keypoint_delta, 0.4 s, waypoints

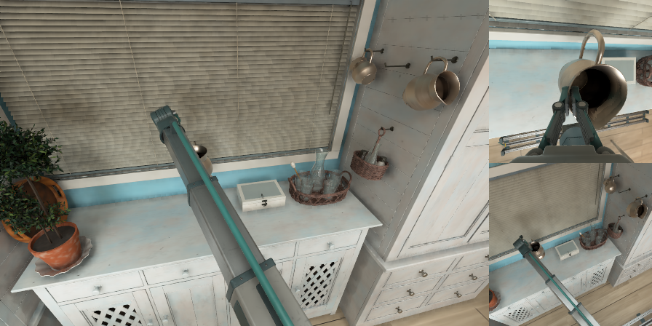R -254 479 860, 14 90 40, 95 -23 19, 3. Base. Head -3 31. Camera 816, 0 51 86, 100 0 0

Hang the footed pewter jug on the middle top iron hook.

R646429490511488525503489520 B500500500
